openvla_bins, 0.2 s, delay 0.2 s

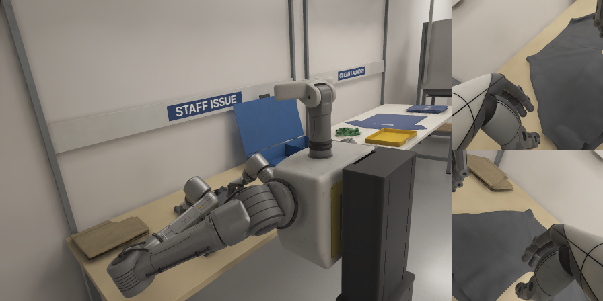R 54 241 1330, 8 95 31, -77 -14 62, 35, tips 14 25 134, 25 77 135, 7 77 135, -12 77 131. L -129 303 1192, 9 95 31, 53 22 -82, 36, tips 14 -25 134, 25 -77 135, 7 -77 136, -12 -77 132. Base. Camera 1549, -11 -95 -29

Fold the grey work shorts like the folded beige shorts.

136 152 118 130 129 130 87 128 128 128 128 128 128 128 128 128 128 128 128 143 149 126 130 126 129 89 128 128 128 128 128 128 128 128 128 128 128 128 128 128 128
